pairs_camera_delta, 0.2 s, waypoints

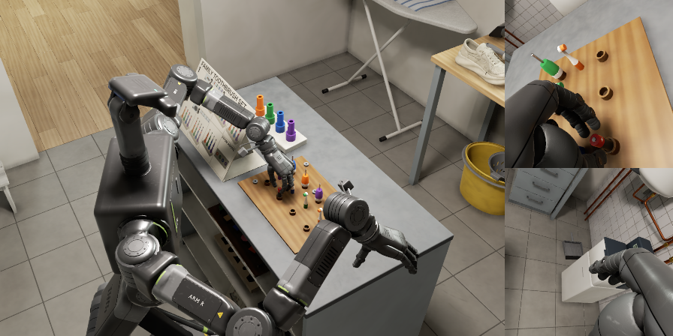R 298 215 1240, 3 73 68, 100 -5 1, 96, tips 15 -12 123, 21 106 124, 4 106 125, -13 107 122, -28 104 102. L 93 65 1887, 3 73 68, -75 -43 49, 22, tips 15 -28 125, 24 -65 125, 6 -65 126, -10 -40 66, -22 -39 60. Base. Camera 1398, -3 -73 -68

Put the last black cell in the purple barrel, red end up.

R: position x=+0 y=+0 z=+0 rotation rx=+0.1 ry=+0.0 rz=+0.0 | L: position x=+1 y=+5 z=+4 rotation rx=+0.0 ry=+0.0 rz=-0.1 grip=-9 thumb thumb_x=+0 thumb_y=-5 thumb_z=+0 index index_x=+0 index_y=+5 index_z=+0 middle middle_x=+0 middle_y=+6 middle_z=+0 ring ring_x=+0 ring_y=+0 ring_z=+0 little little_x=+0 little_y=+0 little_z=+0 | base forward=+0 left=+0 turn_left=+0.0
